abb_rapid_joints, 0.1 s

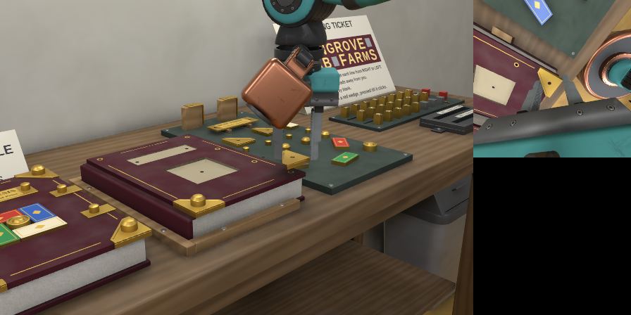R joints -14 -7 114 0 74 -118, 557 124 67, 0 0 -100, -74 -67 0, 41. Base. Camera 78 704 315, 68 -65 -32, -69 -72 -1
MoveAbsJ [-14.1,-7.2,113.6,-0.2,73.5,-118.2], vmax, fine, tool0;
g_MoveTo 40.6;
Set_base [0.0,0.0,0.0];

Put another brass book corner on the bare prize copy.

MoveAbsJ [-14.2,-7.3,113.7,-0.1,73.5,-118.9], vmax, fine, tool0;
g_MoveTo 36.7;
Set_base [-0.2,0.0,0.0];
